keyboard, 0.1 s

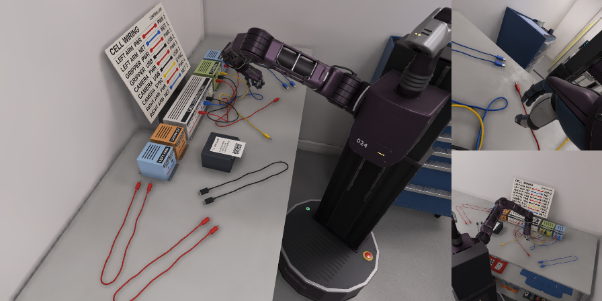R 122 736 1073, 3 99 15, 99 -1 -11, 24, tips 13 21 105, 20 57 106, 5 58 106, -9 34 56, -18 33 50. Base. Camera 831, 0 73 68, 100 0 0

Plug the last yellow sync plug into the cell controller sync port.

> d6 s11 e6 x1
